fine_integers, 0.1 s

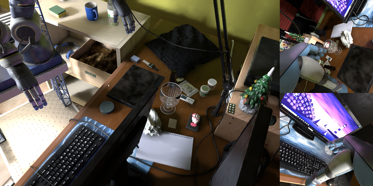R 554 15 349, 0 0 -100, 100 0 0, 81, tips 13 -10 103, 18 89 104, 3 90 105, -11 90 102. L 408 473 340, 0 0 -100, -100 0 0, 81, tips 13 10 103, 18 -89 104, 3 -89 105, -11 -90 102. Camera 1141 -47 949, -49 42 -77, 64 77 2
55374,1501,34870,-22206,-22216,21,8060,1251,-1032,10330,1776,8897,10428,329,8961,10529,-1056,8988,10219,40776,47267,33981,22199,-22207,-4,8060,1260,1027,10332,1775,-8897,10428,337,-8946,10526,-1057,-9013,10209

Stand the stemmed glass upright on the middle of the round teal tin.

55374,1501,34870,-22206,-22216,21,8060,1251,-1032,10330,1776,8897,10428,329,8961,10529,-1056,8988,10219,40776,47267,33981,22199,-22207,-4,8060,1260,1027,10332,1775,-8897,10428,337,-8846,10526,-1057,-9013,10209
